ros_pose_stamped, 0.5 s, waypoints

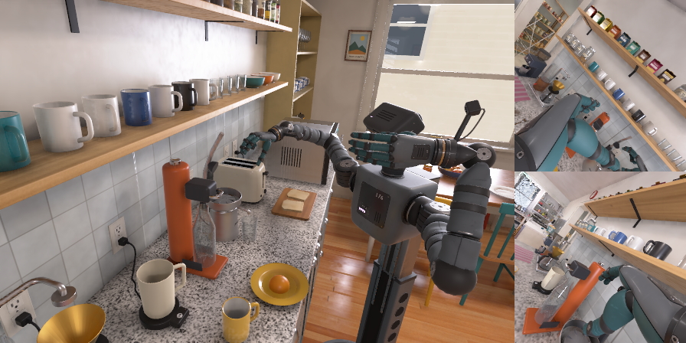R 392 -374 361, 62 19 -76, 74 19 65, 86, tips 15 -3 124, 24 97 125, 6 97 126, -10 41 66, -22 39 59. L 307 109 568, 15 -99 -7, -99 -14 -7, 96, tips 15 12 123, 21 -106 124, 4 -106 125, -13 -107 122, -28 -104 102. Camera 872 615 759, -42 -82 -39, -90 44 4
right_pose: {position: {x: 0.3918, y: -0.3739, z: 0.3612}, orientation: {x: 0.572, y: 0.744, z: 0.280, w: 0.202}}
right_gripper: {position: 0.0857}
right_thumb: {thumb_x: 0.0151, thumb_y: -0.0034, thumb_z: 0.1245}
right_index: {index_x: 0.0235, index_y: 0.0975, index_z: 0.1253}
right_middle: {middle_x: 0.0062, middle_y: 0.0972, middle_z: 0.1255}
right_ring: {ring_x: -0.0102, ring_y: 0.0405, ring_z: 0.0658}
right_little: {little_x: -0.0216, little_y: 0.0394, little_z: 0.0595}
left_pose: {position: {x: 0.3074, y: 0.1092, z: 0.5684}, orientation: {x: 0.537, y: -0.495, z: 0.532, w: 0.428}}
left_gripper: {position: 0.0960}
left_thumb: {thumb_x: 0.0150, thumb_y: 0.0120, thumb_z: 0.1231}
left_index: {index_x: 0.0211, index_y: -0.1056, index_z: 0.1242}
left_middle: {middle_x: 0.0040, middle_y: -0.1062, middle_z: 0.1253}
left_ring: {ring_x: -0.0126, ring_y: -0.1069, ring_z: 0.1215}
left_little: {little_x: -0.0282, little_y: -0.1044, little_z: 0.1022}

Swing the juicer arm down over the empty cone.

right_pose: {position: {x: 0.4353, y: -0.4586, z: 0.4180}, orientation: {x: 0.705, y: 0.586, z: 0.355, w: 0.184}}
right_gripper: {position: 0.0860}
right_thumb: {thumb_x: 0.0151, thumb_y: -0.0035, thumb_z: 0.1244}
right_index: {index_x: 0.0236, index_y: 0.0983, index_z: 0.1253}
right_middle: {middle_x: 0.0061, middle_y: 0.0973, middle_z: 0.1255}
right_ring: {ring_x: -0.0103, ring_y: 0.0399, ring_z: 0.0663}
right_little: {little_x: -0.0215, little_y: 0.0396, little_z: 0.0596}
left_pose: {position: {x: 0.3074, y: 0.1090, z: 0.5684}, orientation: {x: 0.537, y: -0.495, z: 0.533, w: 0.428}}
